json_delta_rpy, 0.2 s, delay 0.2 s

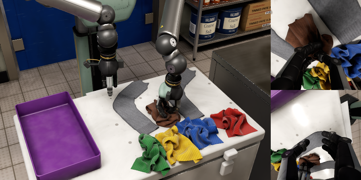R 488 -150 962, -1 0 -100, -94 35 1, 34, tips 0 -27 145, 23 25 146, 0 25 146, -23 25 146. L 647 30 895, -9 -4 -100, 71 69 -9, 1, tips 0 6 145, 23 5 144, 0 -13 149, -23 -1 145. Base. Camera 1524 -527 1780, -72 34 -60, 43 90 0

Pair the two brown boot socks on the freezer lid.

{"left": {"grip": 0.06, "thumb": {"thumb_x": 0.0, "thumb_y": 21.3, "thumb_z": 4.4}, "index": {"index_x": 0.0, "index_y": -19.8, "index_z": 2.6}, "middle": {"middle_x": 0.0, "middle_y": -17.1, "middle_z": 2.7}, "ring": {"ring_x": 0.0, "ring_y": -16.6, "ring_z": 2.5}}}
